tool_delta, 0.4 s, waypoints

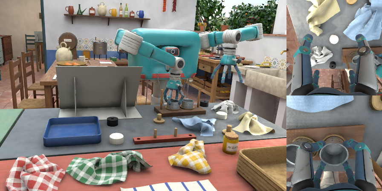R 182 384 1308, 0 100 1, -86 -1 52, 62, tips 0 -38 123, 38 0 123, 0 37 123, -37 0 123. L 441 234 1250, 1 100 0, -51 1 -86, 126, tips 0 73 123, 73 0 123, 0 -73 123, -73 0 123. Base. Camera 452, 1 26 96, 100 -4 0

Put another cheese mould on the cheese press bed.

R500499503500500500507t500496500i505500500m500505500r495500500 B500500500
